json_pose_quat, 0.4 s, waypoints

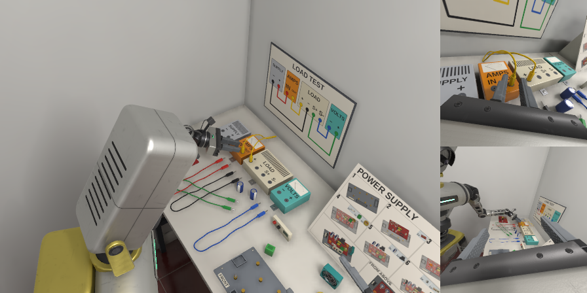R 424 -140 1271, -17 98 -7, 90 18 40, 110. L 439 560 931, 93 -17 -33, -17 -98 0, 24. Base. Camera 173 -401 1961, 14 68 -72, 98 -20 0
{"right": {"position": [0.424, -0.140, 1.271], "rotation": [0.422, -0.348, -0.643, -0.536], "gripper": 0.110}, "left": {"position": [0.439, 0.560, 0.931], "rotation": [0.052, 0.811, -0.071, 0.578], "gripper": 0.024}, "base": [0.000, 0.000, 0.000]}

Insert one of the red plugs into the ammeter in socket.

{"left": {"position": [0.409, 0.563, 0.982], "rotation": [0.013, 0.797, -0.280, 0.535]}}
